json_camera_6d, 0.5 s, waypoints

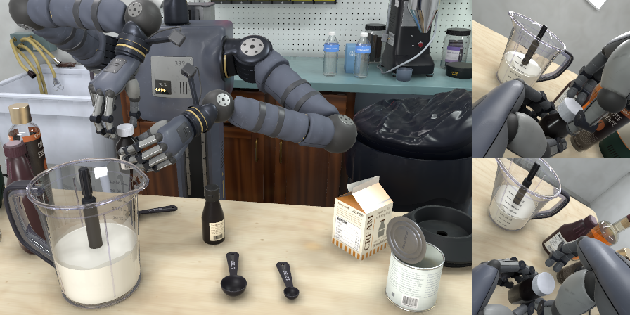R -227 -61 924, 1 91 42, -54 36 -76, 48, tips 15 16 125, 24 78 125, 6 79 125, -10 40 66, -22 39 60. L -220 -15 941, -93 35 9, -6 -40 91, 27, tips 14 -20 124, 21 -62 126, 4 -62 126, -12 -62 121, -27 -56 109. Camera 498, -2 -91 -41
{"right": {"position": [-0.227, -0.061, 0.924], "rotation": [0.842, 0.222, -0.492, -0.539, 0.360, -0.761], "gripper": 0.048, "thumb": [0.015, 0.016, 0.125], "index": [0.024, 0.078, 0.125], "middle": [0.006, 0.079, 0.125], "ring": [-0.010, 0.040, 0.066], "little": [-0.022, 0.039, 0.060]}, "left": {"position": [-0.220, -0.015, 0.941], "rotation": [-0.356, -0.845, -0.399, -0.062, -0.405, 0.912], "gripper": 0.027, "thumb": [0.014, -0.020, 0.124], "index": [0.021, -0.062, 0.126], "middle": [0.004, -0.062, 0.126], "ring": [-0.012, -0.062, 0.121], "little": [-0.027, -0.056, 0.109]}}

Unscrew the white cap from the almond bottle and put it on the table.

{"right": {"position": [-0.226, -0.061, 0.923], "rotation": [0.260, 0.410, -0.874, -0.966, 0.116, -0.233], "gripper": 0.048, "thumb": [0.015, 0.016, 0.125], "index": [0.024, 0.079, 0.125], "middle": [0.006, 0.079, 0.126], "ring": [-0.010, 0.040, 0.065], "little": [-0.021, 0.039, 0.058]}, "left": {"position": [-0.220, -0.017, 0.942], "rotation": [-0.333, -0.799, -0.500, -0.390, -0.366, 0.845], "gripper": 0.013, "thumb": [0.019, -0.066, 0.105], "index": [0.020, -0.035, 0.114], "middle": [0.005, -0.049, 0.120], "ring": [-0.012, -0.057, 0.119], "little": [-0.027, -0.057, 0.109]}}
